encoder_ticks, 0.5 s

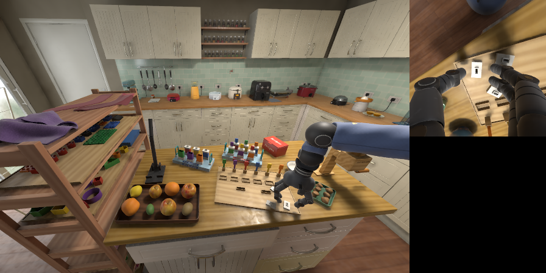R joints 123 73 -128 132 -79 3 90, 519 -447 54, 0 2 -100, 57 82 1, 51, tips 0 -37 177, 15 36 178, -15 36 178. Torso joints 699. Base. Head -5 30. Camera 144 -17 640, 87 -8 -50, -9 -100 -1
3453,2882,593,3546,1146,2088,3072,51,0,-37,177,15,36,178,-15,36,178,699,0,0,2048,1989,2384

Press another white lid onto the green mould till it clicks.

3438,2879,570,3538,1172,2064,3064,33,0,-28,177,15,27,178,-15,27,178,699,0,0,2048,1991,2384
